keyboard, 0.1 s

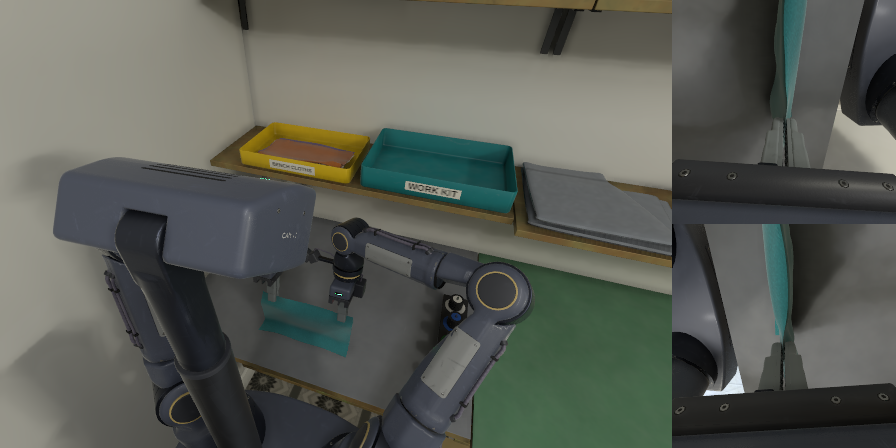R 23 707 532, -7 98 -19, 31 20 93, 2. L -155 707 593, -7 98 -19, -32 -20 -93, 2. Base. Camera 819, 1 62 78, 100 -1 0

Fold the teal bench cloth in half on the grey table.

R> d2 f5 w6 k1 x1 L> d3 f4 w7 k1 x1
